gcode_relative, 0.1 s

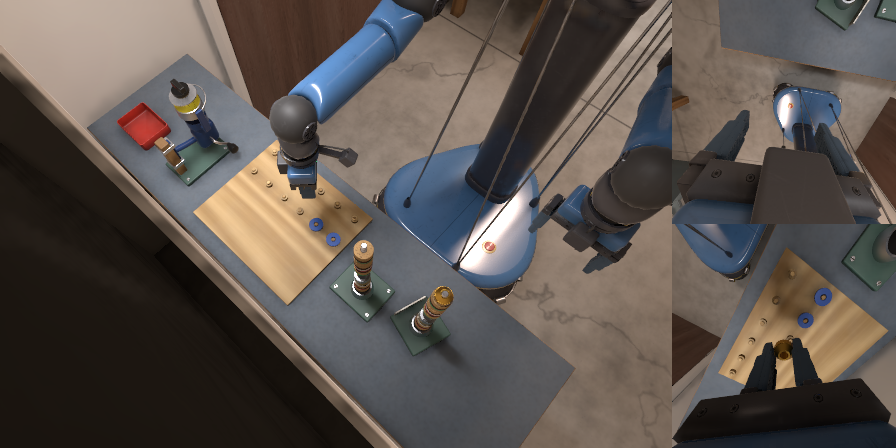R 523 -195 118, 0 0 -100, 71 70 0, 25. L 338 240 213, 0 0 -100, 0 -100 0, 94. Base. Camera 759 162 892, -25 -30 -92, -70 72 -5

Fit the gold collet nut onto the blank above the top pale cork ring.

T1 G91 G1 X0.4 Y0.0 Z2.3 A0.0 B0.0 C0.0 S16.5
T2 G91 G1 X0.3 Y0.0 Z2.2
